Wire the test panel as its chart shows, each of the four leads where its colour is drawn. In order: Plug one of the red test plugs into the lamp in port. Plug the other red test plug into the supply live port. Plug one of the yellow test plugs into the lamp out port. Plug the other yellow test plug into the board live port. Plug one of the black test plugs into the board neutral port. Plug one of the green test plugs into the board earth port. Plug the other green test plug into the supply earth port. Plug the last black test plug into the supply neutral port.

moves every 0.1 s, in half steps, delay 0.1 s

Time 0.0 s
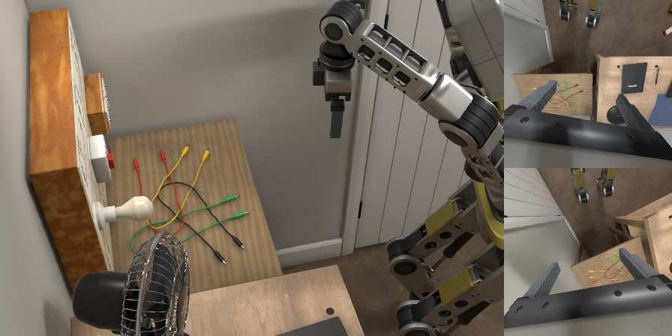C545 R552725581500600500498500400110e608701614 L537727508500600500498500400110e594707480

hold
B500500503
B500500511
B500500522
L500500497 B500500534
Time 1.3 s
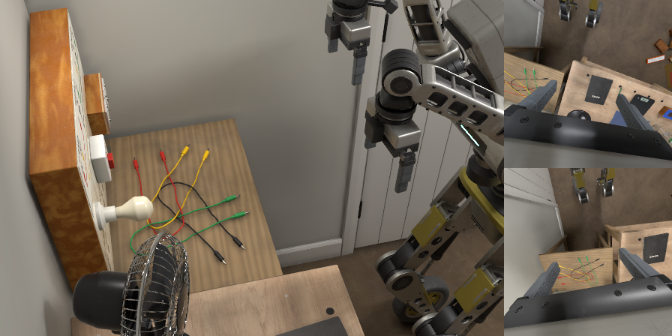C545 R546725542500600500536500407110e587701596 L560727469500600500536500407110e621707466

B500500576
B500500573
L500500500 B500500568
B500500561
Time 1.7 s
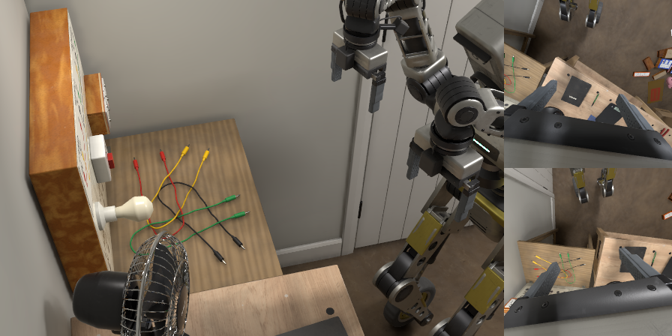C545 R549725519500600500556500417110e577701581 L579727451500600500556500417110e640707462

B500500553
B500500544
B500500535
R500500503 L498500501 B500500524
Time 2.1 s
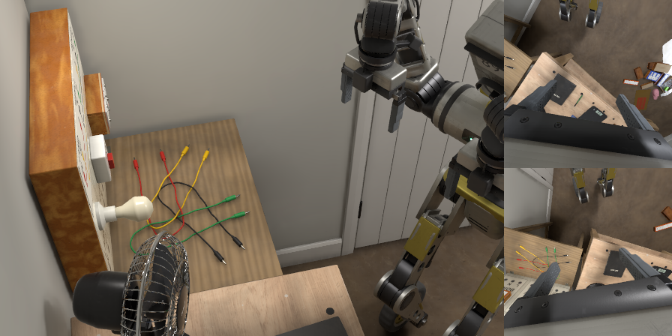C545 R555725505500600500568500427110e572701569 L595727442500600500568500427110e654707462

B500500513
L497500502 B504500500
R498500501 B516500488
B532499477
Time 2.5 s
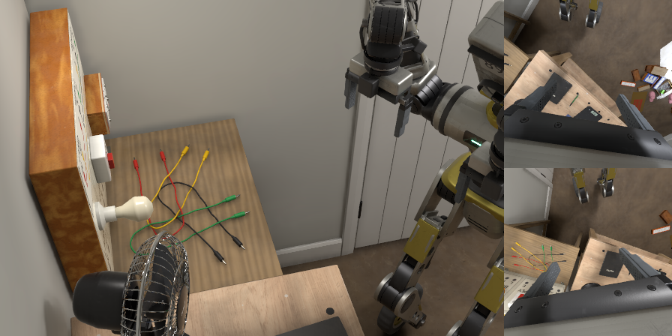C545 R555725502500600500570500429110e571701565 L597727440500600500570500429110e657707462

B545499470
B551499466
R498500501 L497500500 B548499467
B538499473
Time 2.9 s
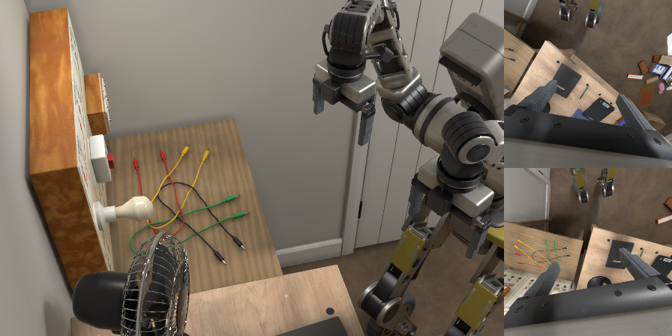C545 R536725497500600500563500423110e560701560 L572727432500600500563500423110e637707450

R502498503 L502498503 B523499484
R506498501 L507498502
B500500500
B499500500
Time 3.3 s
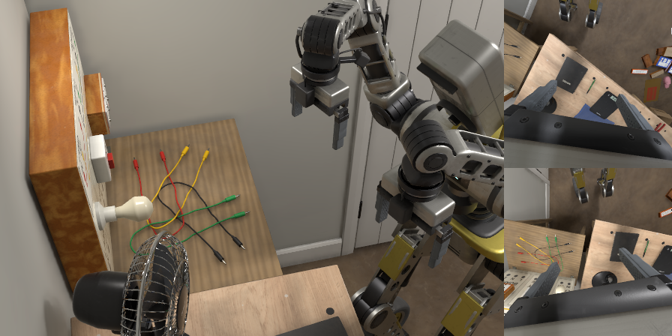C545 R528725496500600500560500420110e552701557 L561727429500600500560500420110e623707443

B502500498
B504500497
B505500497
B506500497
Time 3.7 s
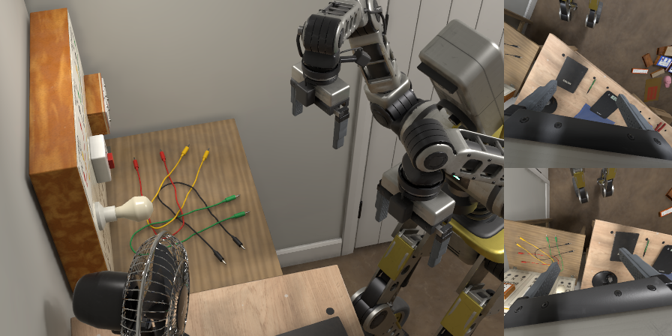C545 R528725496500600500560500420110e552701557 L560727429500600500560500420110e623707442

B506500496
B507500495
B508500495
B508500494
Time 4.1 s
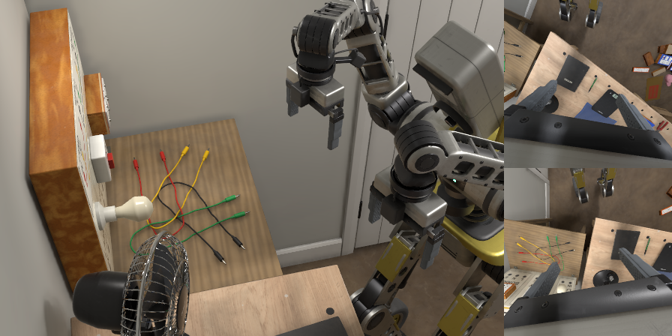C545 R525725496500600500559500419110e550701556 L557727428500600500559500419110e620707441

B508500494
B509500494
B510500494
B510500493
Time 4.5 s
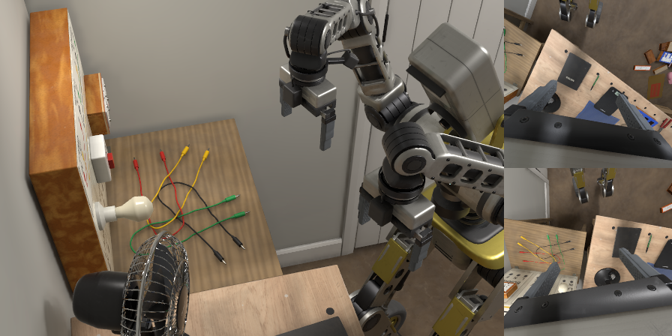C545 R521725495500600500557500418110e548701555 L552727427500600500557500418110e615707439

B510500492
B511500492
B511500493
B511500493
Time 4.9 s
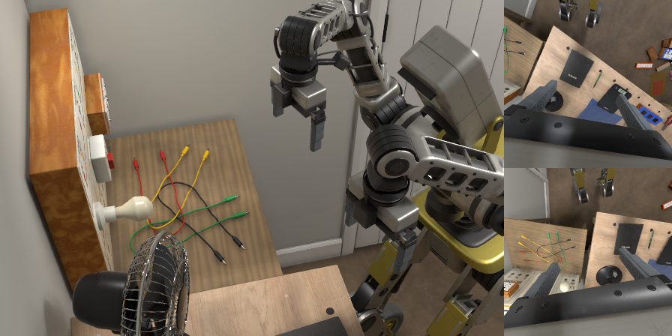C545 R517725495500600500555500417110e545701554 L546727426500600500555500417110e609707436

B511500493
B510500493
B510500493
B510500493
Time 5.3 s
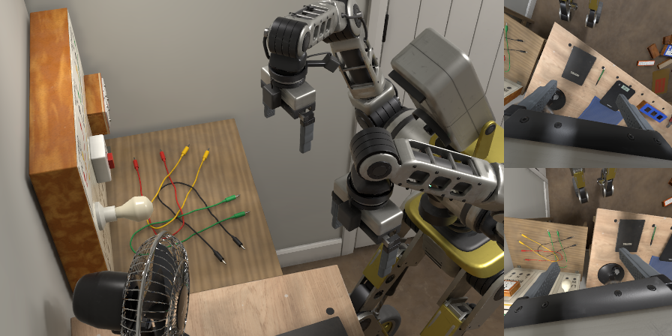C545 R513725494500600500553500415110e541701553 L540727425500600500554500416110e604707434

B510500493
B509500493
B509500494
B508500495
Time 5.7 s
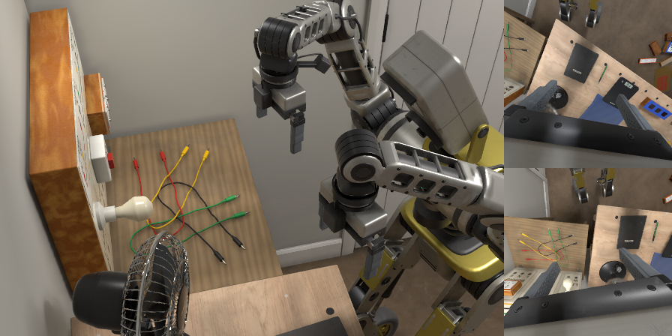C545 R508725494500600500552500414110e539701553 L535727424500600500552500414110e598707432

B508500495
B507500495
B506500495
B505500496
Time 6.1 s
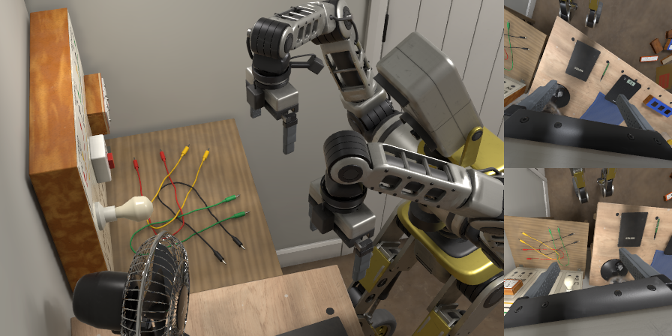C545 R505725494500600500550500414110e536701552 L530727424500600500550500414110e594707430

B504500497
B504500498
B503500498
hold
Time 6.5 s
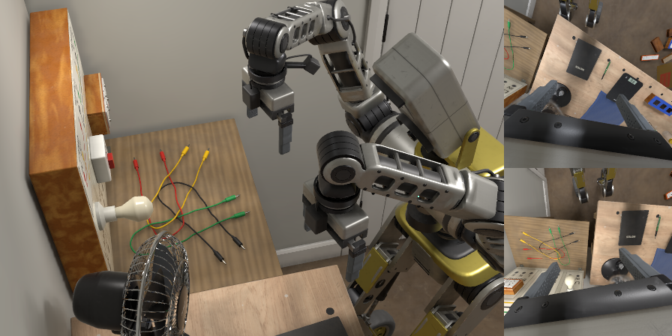C545 R504725494500600500550500413110e535701552 L528727424500600500550500413110e591707429

B501500500
hold
hold
hold
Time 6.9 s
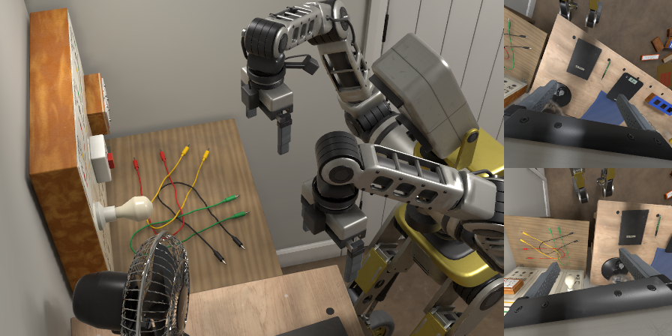C545 R503725494500600500549500413110e534701551 L528727423500600500550500413110e591707429

hold
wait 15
R493508508501502502460e490504510
R485520517502506503460e480508523
R470534530504510505460e470514536
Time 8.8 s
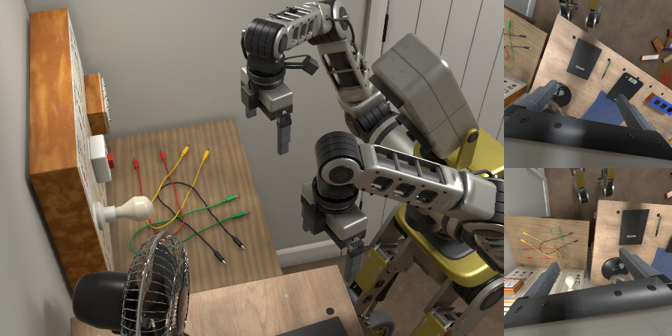C545 R503726495500600500549501413099e534701552 L528727423500600500550500413110e591707429

R459546542506514505460e460522546
R449558552508518507470e450532553
R444568558507522510500e445542560
R441570561508524511500e454542558
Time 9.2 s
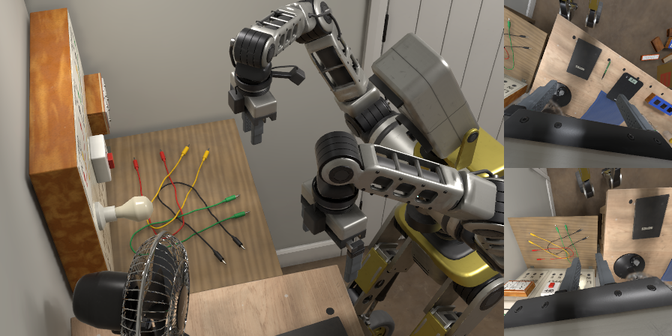C545 R494735503496600505540506408028e525706562 L528727423500600500550500413110e591707429

R439570562508524511500e469534549
R439570562508524511500e474536545
R441570561507526512500e473540543
R439570562508526514500
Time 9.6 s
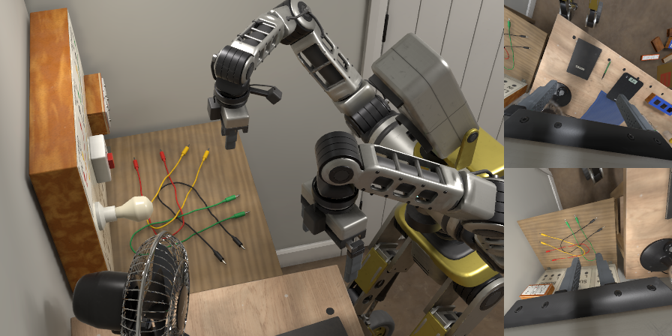C545 R481751516489599512521515403028e517714573 L528727423500600500550500413110e591707429

R440568563508526514500e478538537
R442568562508526514500e475544534
R441568561508528514500e479544531
R440570563508528517500e477548530
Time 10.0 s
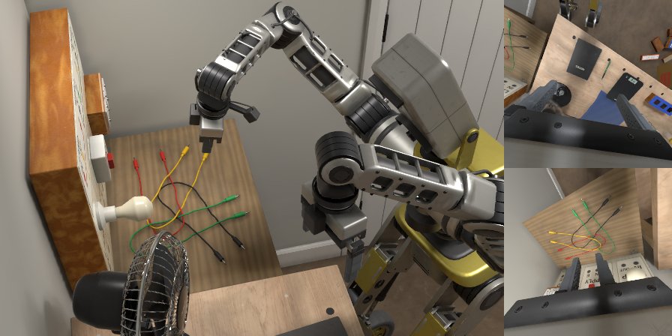C545 R468766530482596521500521402028e512723582 L528727423500600500550500413110e591707429

R440568563508528517500e481544527
R442568562508530517500e481546522
R442568562509530518500e481550517
R442568562509530518500e479554516
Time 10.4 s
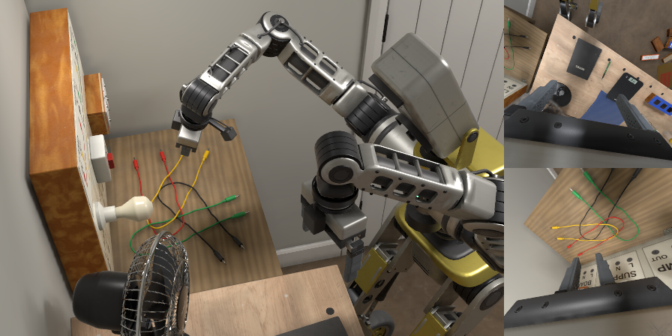C545 R455781544477592531476526406028e507733587 L528727423500600500550500413110e591707429

R442566562507532520500e480556513
R442566562507532520500e482552509
R443566561507532520500e485544504
R445564560506530521500e484542499
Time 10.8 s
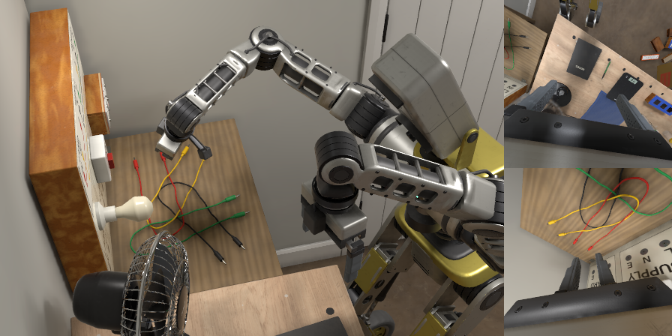C545 R442796558473586543451526417028e503745590 L528727423500600500550500413110e591707429

R445564560507530522500e484544495
R448562560509532521500e482542486
R450560556507532520500
R450558553506530521500
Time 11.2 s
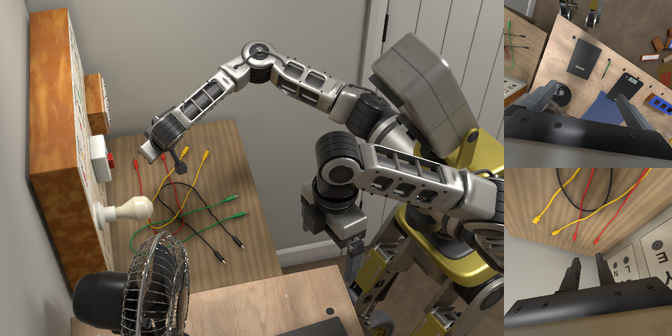C545 R430811571472579554429521433028e499755588 L528727423500600500550500413110e591706429

R450558553507530522500e479546469
R450558553507530522500
R453556551506530521500
R458548544506526521500
